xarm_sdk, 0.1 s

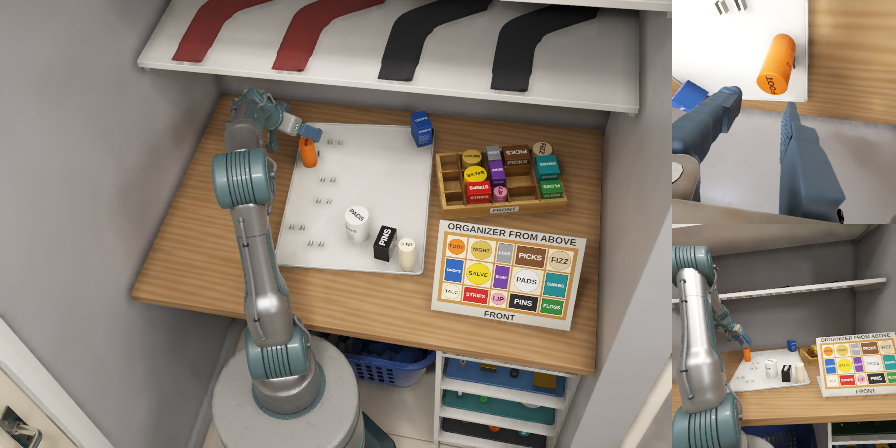R 643 158 124, 58 -15 -80, 25 97 0, 51. Base. Camera -626 -467 1526, 56 25 -79, 29 -95 -9
arm.set_servo_cartesian([642.8, 157.7, 124.4, 180.0, 36.9, 165.3])
arm.set_gripper_position(484)
base.move(0.0, 0.0, 0.0)

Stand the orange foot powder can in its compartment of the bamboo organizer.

arm.set_servo_cartesian([643.5, 156.8, 111.7, 180.0, 36.9, 165.3])
base.move(0.2, 0.0, 0.0)
